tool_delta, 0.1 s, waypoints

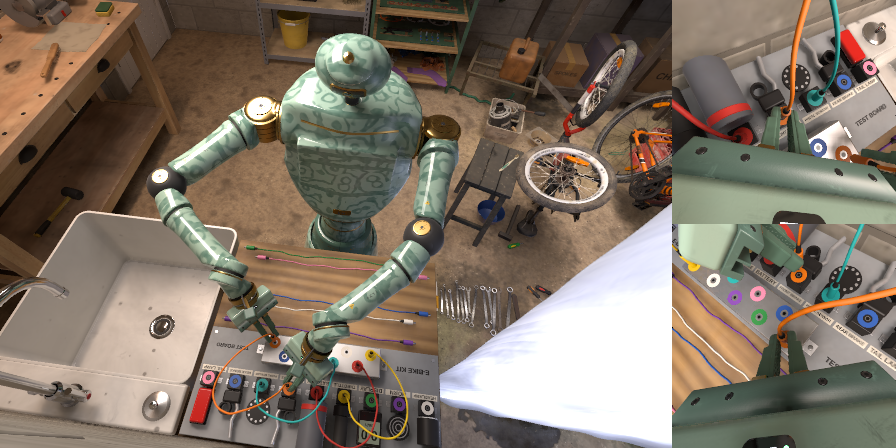R -142 912 258, 42 79 -45, -73 0 -68, 11. L -82 915 144, -45 79 -42, -68 1 73, 11. Base. Camera 997, 2 83 55, 100 -3 0

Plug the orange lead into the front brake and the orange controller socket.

R500500500500498500489 L500500499500500500489 B500500500
